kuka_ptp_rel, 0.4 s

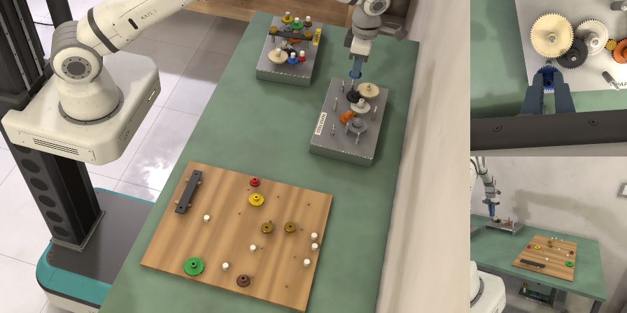R joints -27 55 60 0 65 27, 685 323 965, 0 0 -100, -1 -100 0, 12. Torso joints 545. Base. Camera 714 -822 1893, -20 62 -76, 95 31 0

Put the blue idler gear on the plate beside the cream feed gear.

PTP_REL {A1 -0.02, A2 0.94, A3 0.84, A4 0.00, A5 -1.79, A6 0.01}
GRIP(0.0)
